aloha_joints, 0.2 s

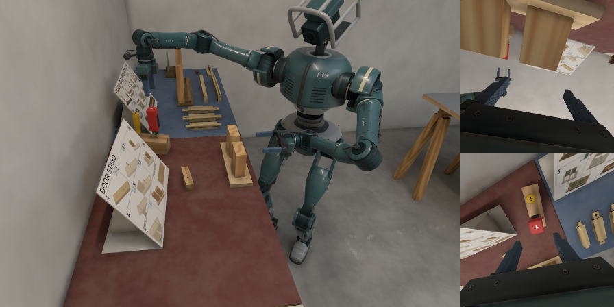R joints 125 61 -119 59 -78 101 -127, 479 -543 313, -1 -1 -100, -86 -51 1, 64. L joints 71 21 -128 131 -49 -80 -71, 325 -64 163, 70 -71 1, 71 70 -1, 110. Torso joints 380. Base. Camera 1243 400 822, -68 -46 -58, -58 81 3
[1.240, 0.358, -2.240, 2.289, -0.851, -1.396, -1.245, 1.00, 2.182, 1.071, -2.071, 1.023, -1.365, 1.765, -2.211, 0.58, 0.380, 0.000, 0.000, 0.000]

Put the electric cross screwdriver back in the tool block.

done
